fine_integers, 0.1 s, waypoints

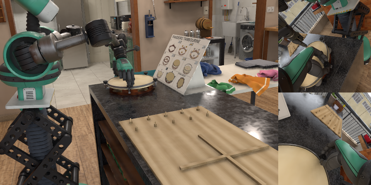R 461 -33 67, 0 -4 -100, 15 -99 4, 17, tips 15 31 124, 23 62 125, 6 63 125, -10 43 56, -22 42 51. L 436 240 66, -2 -3 -100, 40 92 -4, 17, tips 15 -30 124, 24 -62 126, 6 -62 124, -10 -43 55, -22 -42 51. Base. Camera 258 -1365 444, 18 94 -30, 98 -20 -6
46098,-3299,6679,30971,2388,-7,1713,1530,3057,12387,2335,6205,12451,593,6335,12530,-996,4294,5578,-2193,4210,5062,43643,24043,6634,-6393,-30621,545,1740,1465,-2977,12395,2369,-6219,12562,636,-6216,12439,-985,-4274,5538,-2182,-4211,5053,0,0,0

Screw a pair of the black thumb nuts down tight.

46029,-3316,7042,30865,3466,9,1707,1532,2936,12402,2335,6303,12450,596,6435,12544,-1026,4233,5604,-2140,4167,5090,43593,24043,6929,-5322,-30833,552,1692,1464,-2871,12395,2366,-6318,12549,636,-6316,12439,-1003,-4257,5553,-2144,-4211,5054,24,-2,2
